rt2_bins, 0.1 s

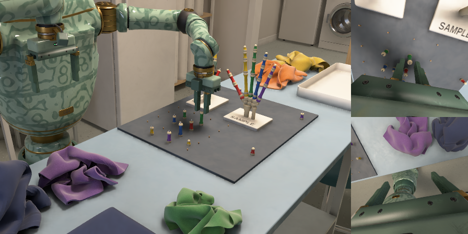R 381 -156 1040, 0 0 -100, 0 -100 0, 110. L 540 283 871, 1 0 -100, 100 2 1, 26. Base. Camera 1238 -661 1391, -59 68 -43, 75 66 2

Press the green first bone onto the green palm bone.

0 128 128 128 128 128 128 0 128 128 117 128 128 128 194 128 128 128
